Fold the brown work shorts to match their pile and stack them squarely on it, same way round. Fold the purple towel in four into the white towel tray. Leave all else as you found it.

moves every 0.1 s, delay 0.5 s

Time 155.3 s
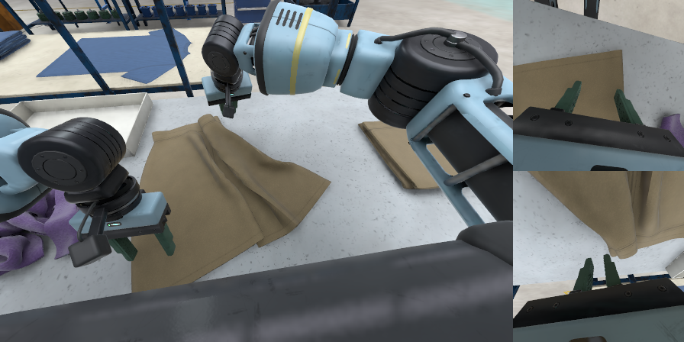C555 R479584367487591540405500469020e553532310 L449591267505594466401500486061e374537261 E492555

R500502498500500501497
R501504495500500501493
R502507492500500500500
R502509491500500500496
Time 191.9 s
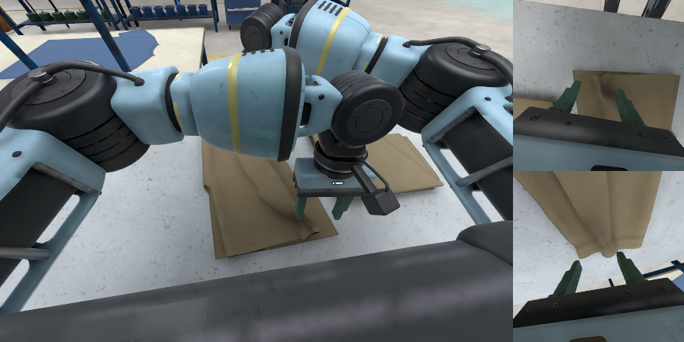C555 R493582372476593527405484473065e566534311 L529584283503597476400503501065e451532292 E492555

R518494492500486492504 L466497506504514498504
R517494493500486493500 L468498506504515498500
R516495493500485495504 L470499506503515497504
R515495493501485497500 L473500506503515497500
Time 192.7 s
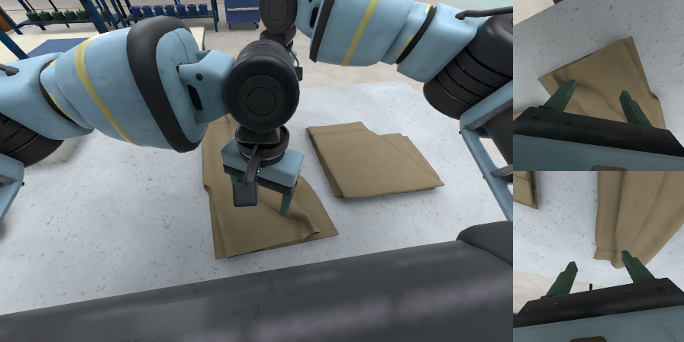C555 R508573365487597520425503434082e575527309 L500578288502599486411508544082e423531290 E492555

R514498493500484499503 L474501507504516497503
R513496494500484499500 L474500508504515497500
R513496493500484499504 L475500509504515497504
R513497493500485499500 L475500509503516497500
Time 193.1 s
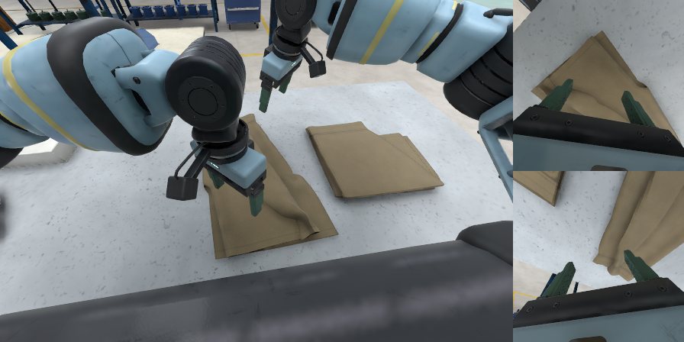C555 R514572362486597517443506418090e582527308 L488579291504600492424509564090e410533287 E492555

R513498493500485498504 L475500509503516497504
R512498494500484498500 L475500509504516497500
R511498494500484499504 L475500509504515497504
R511499493500484499500 L476500509504515497500
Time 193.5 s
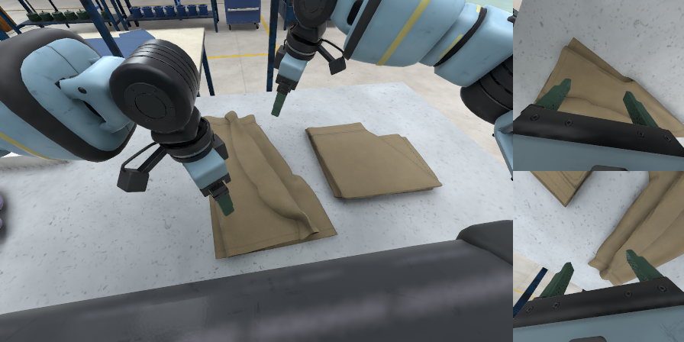C555 R520571359483598514464507407097e589528306 L476579294508600496441507580097e398536282 E492555

R511499493500485499500 L477500510504515497500
R509499495500488499500 L482500508503512497500
R506500497500492499500e505497497 L487500506502508498500e494503493
R503500498500496500500 L493500503501504500500e494499495
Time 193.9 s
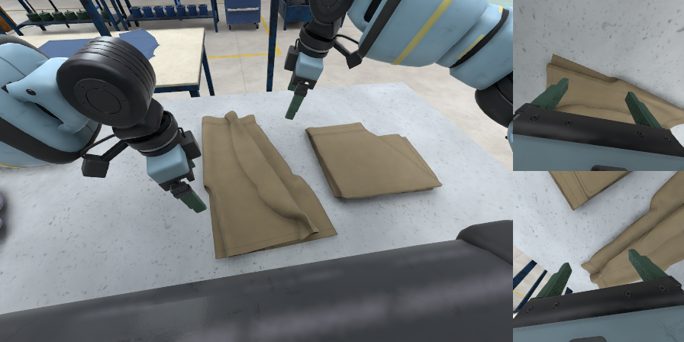C555 R525570356483598510487508401105e594529305 L465579298512599500462505593105e387539274 E492555

hold
R500499500
L501500500500500500500
hold
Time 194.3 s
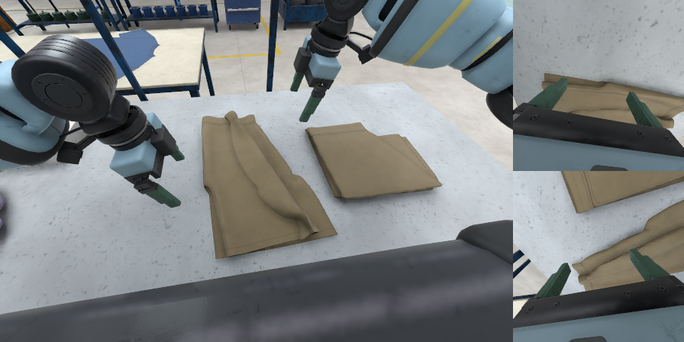C555 R530569354482598507509508401109e598530303 L456579302517599502483501598109e379541267 E492555

L500500500
R497500500 L501500500
R490501500500500499500 L504500501
R483502500500500498500 L508501501500500501500
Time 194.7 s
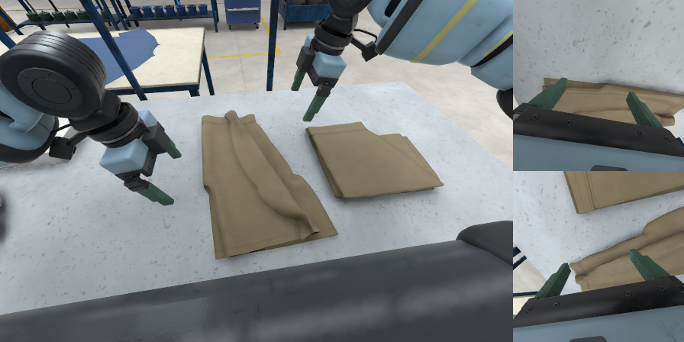C555 R530568353481598506512509401109e598528303 L454578302517599502486500599109e378540266 E492555

R477504500499500498500 L510501501500500502500
R474505500499500498496 L512502502500500502496
R473506500499500498500 L513502502500500502500
R474506500499500498497 L512503501500500502500
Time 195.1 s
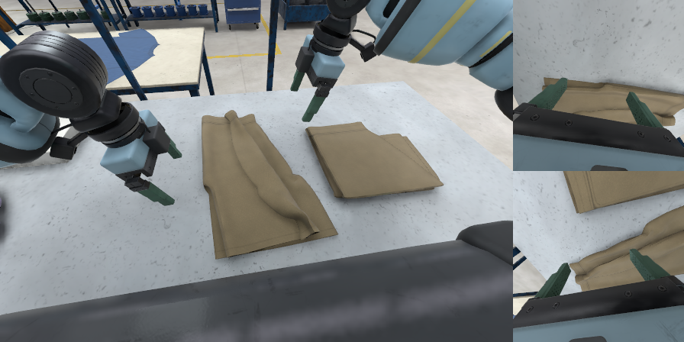C555 R529569353482598506512508401109e598528303 L454578302517599502486500599109e378540266 E492555

R475507500499500498500 L512504501500500502500
R475508499499500498500 L512505502499500502495
R475509499499500498500e476498504 L512505502499500502500
R476510499499500498496e476498503 L513505502500500502500
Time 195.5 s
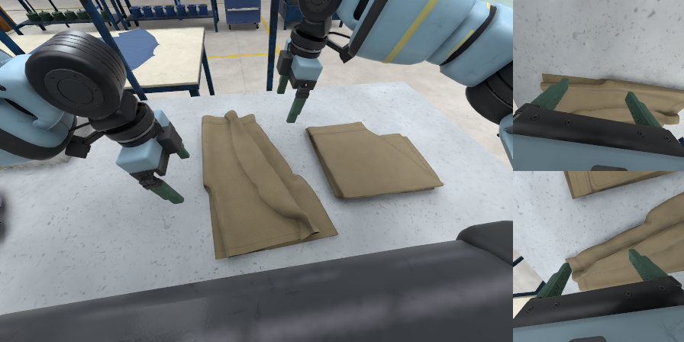C555 R519570353485599505512507401105e590528306 L459579303515599502486500599105e382540270 E492555

R476509499500500498500e474501503 L513505501500500502500
R476510499499499498500 L513506502500500502496
R476510499499499498500 L512507502500500502500
R477512498499500498495 L512507501
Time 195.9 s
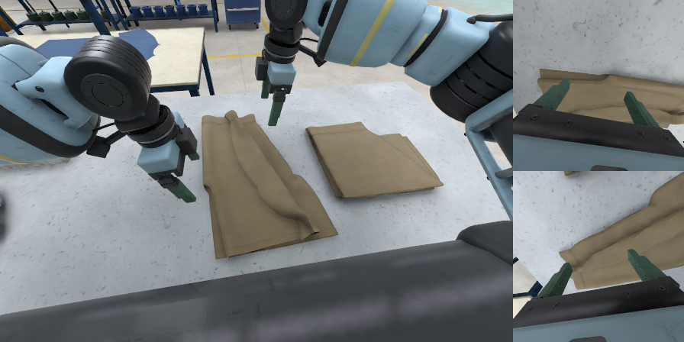C555 R508574353488599503513505401102e578529309 L464581304511599501486500599100e387540274 E492555

R478511498500500498500 L512506502500500502500
R479512497499500498500 L513507502500500502496
R479512497499500498500 L513508501500500502500
R478512497499500498497 L513508501500500502500
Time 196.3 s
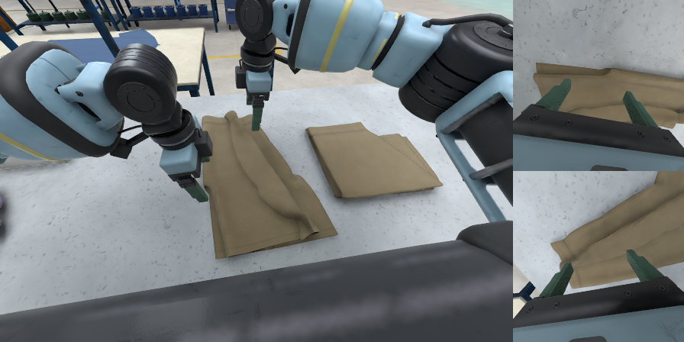C555 R498578353491600501514503401098e567529310 L470584305508600501486500599096e393540279 E492555

R478513497 L513508502500500502500
R477514497500500498500 L514509501
R477515497 L515510501500500501500e516501507
R478516496500500498500 L515512501500500502500e516501507
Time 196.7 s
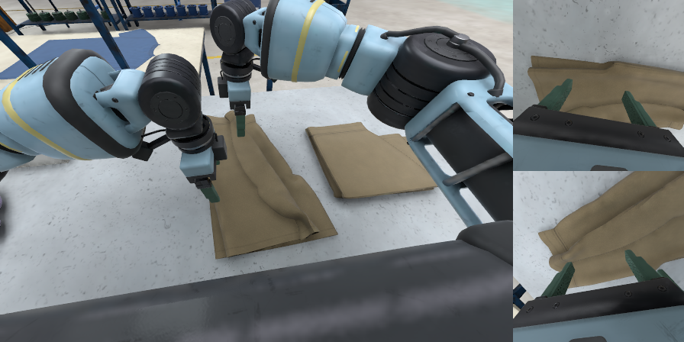C555 R488583352495600500514501401093e556532310 L475587305505600501486500599092e399541282 E492555

R481518497 L513513501500500502500
R487520498501500499500 L509515500
R494522499 L504519500
R498521500e497508499 L501519500
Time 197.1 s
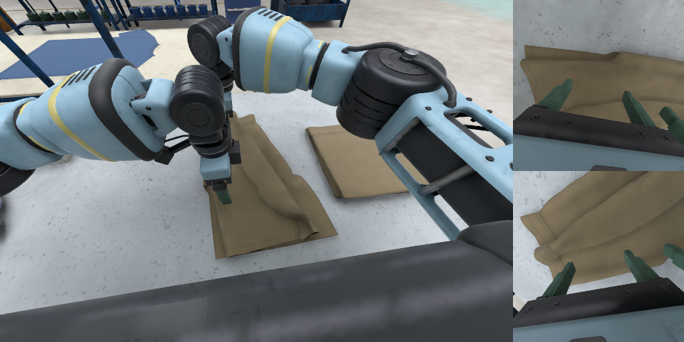C555 R478589351498600499514500401090e544535308 L482591306503600500486500599092e405543285 E492555

R500516501 L500515500
R500510500 L500510500
hold
L500502500500500501497
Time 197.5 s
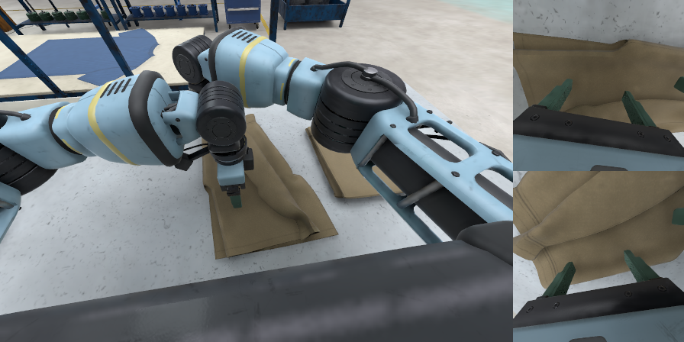C555 R472597350500600500514500401090e534539305 L486596306500600500486500599092e411544288 E492555

L499502500499500501496
hold
L500502500500500500500
hold
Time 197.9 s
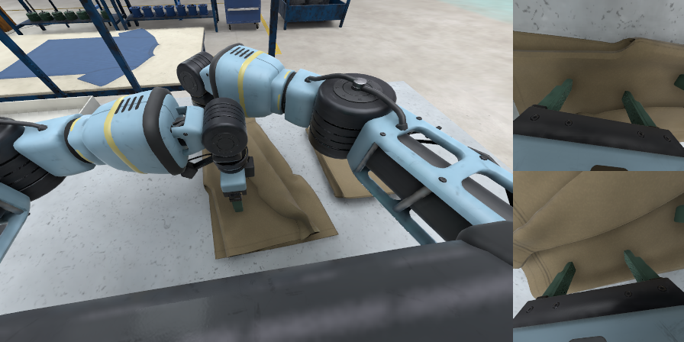C555 R471603350500600500514500401090e533542305 L486602306500600501486499599092e412548288 E492555

hold
R503499501 L502500500500500500503
R506498501 L505498500
R510498502 L510498501
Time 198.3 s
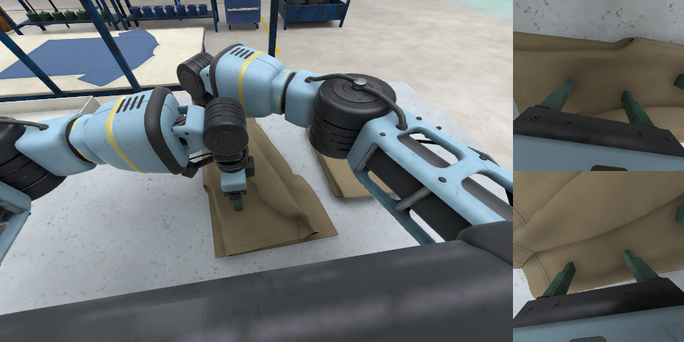C555 R471603350500600501514501401090e533542305 L486602306500600500486500599088e412548288 E492555

R512499502 L513499502500500500497
R513499502 L514500502
R513500502 L513500502
R513500502 L513499501
